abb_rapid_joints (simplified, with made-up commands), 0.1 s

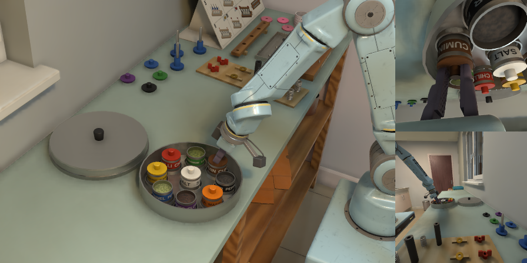R joints -13 17 8 132 -44 17 53, 461 117 62, 35 -1 -94, 1 100 -1, 17. Torso joints 431. Camera 77 1107 920, 33 -73 -59, -89 -44 5
MoveAbsJ [-12.9,17.0,7.6,132.2,-43.7,17.3,52.5], v10, fine, tool0;
g_MoveTo 17.2;
Set_torso [431.0];

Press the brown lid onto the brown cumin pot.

MoveAbsJ [-11.0,17.0,9.6,131.7,-42.0,18.3,49.7], v80, fine, tool0;
g_MoveTo 25.6;
